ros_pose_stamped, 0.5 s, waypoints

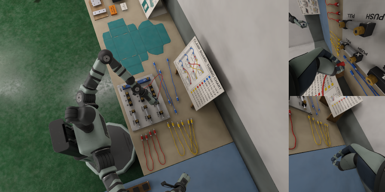R 470 -449 989, 1 0 -100, 87 49 1, 0, tips 9 38 102, 17 42 105, 5 37 57, -8 35 50. L 521 96 897, 71 4 -70, -2 100 3, 3, tips 13 -28 105, 13 -50 106, 5 -37 55, -9 -35 49. Base. Camera 317 -376 2408, 8 33 -94, 94 -34 -4
right_pose: {position: {x: 0.4703, y: -0.4490, z: 0.9891}, orientation: {x: 0.506, y: 0.863, z: 0.002, w: 0.004}}
right_gripper: {position: 0.0000}
right_thumb: {thumb_x: 0.0089, thumb_y: 0.0381, thumb_z: 0.1017}
right_index: {index_x: 0.0172, index_y: 0.0422, index_z: 0.1049}
right_middle: {middle_x: 0.0055, middle_y: 0.0369, middle_z: 0.0566}
right_ring: {ring_x: -0.0085, ring_y: 0.0350, ring_z: 0.0505}
left_pose: {position: {x: 0.5212, y: 0.0961, z: 0.8973}, orientation: {x: -0.004, y: 0.923, z: 0.020, w: 0.384}}
left_gripper: {position: 0.0032}
left_thumb: {thumb_x: 0.0134, thumb_y: -0.0279, thumb_z: 0.1046}
left_index: {index_x: 0.0131, index_y: -0.0501, index_z: 0.1056}
left_middle: {middle_x: 0.0053, middle_y: -0.0372, middle_z: 0.0554}
left_ring: {ring_x: -0.0086, ring_y: -0.0351, ring_z: 0.0487}
base: {forward: 0.0000, left: 0.0000, turn_left: 0.000}

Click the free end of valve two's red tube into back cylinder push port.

right_pose: {position: {x: 0.4700, y: -0.4490, z: 0.9896}, orientation: {x: 0.506, y: 0.863, z: 0.002, w: 0.005}}
right_thumb: {thumb_x: 0.0114, thumb_y: 0.0382, thumb_z: 0.1021}
right_index: {index_x: 0.0165, index_y: 0.0417, index_z: 0.1052}
right_middle: {middle_x: 0.0053, middle_y: 0.0369, middle_z: 0.0565}
right_ring: {ring_x: -0.0085, ring_y: 0.0351, ring_z: 0.0502}
left_pose: {position: {x: 0.5214, y: 0.0953, z: 0.8933}, orientation: {x: -0.003, y: 0.919, z: 0.024, w: 0.393}}
left_gripper: {position: 0.0000}
left_thumb: {thumb_x: 0.0130, thumb_y: -0.0353, thumb_z: 0.1027}
left_index: {index_x: 0.0141, index_y: -0.0434, index_z: 0.1035}
left_middle: {middle_x: 0.0052, middle_y: -0.0372, middle_z: 0.0547}
left_ring: {ring_x: -0.0086, ring_y: -0.0352, ring_z: 0.0487}
base: {forward: -0.0001, left: -0.0004, turn_left: 0.000}
